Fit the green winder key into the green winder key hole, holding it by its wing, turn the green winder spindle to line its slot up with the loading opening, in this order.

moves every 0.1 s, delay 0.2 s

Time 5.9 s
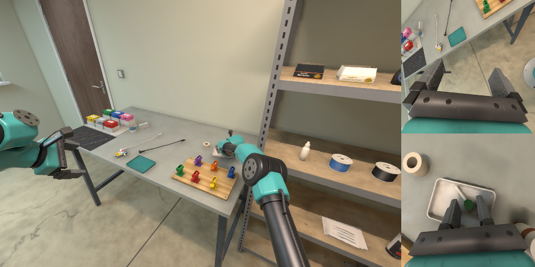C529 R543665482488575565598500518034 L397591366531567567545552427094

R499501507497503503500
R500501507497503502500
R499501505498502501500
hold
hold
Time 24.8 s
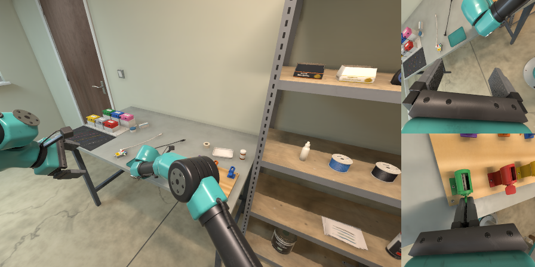C529 R469658421555580525578462451002 L397591366531567567545552427094

R500500503509500514500
R501500503508500513500
R501500503507500512500
R501500502506500510500
R501500502504501508500
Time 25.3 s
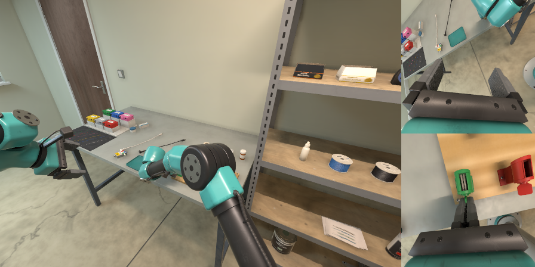C529 R468658422534586539584491447002 L397591366531567567545552427094

R501500502503501506500
hold
hold
R501500501
R501500501500500500518
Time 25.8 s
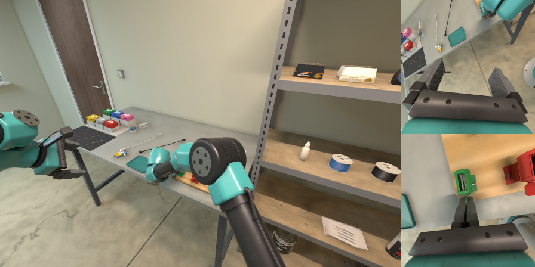C529 R468658422523586546584506447002 L397591366531567567545552427094

hold
hold
hold
R499498499500500500540 L500500500
R498490496500500500540
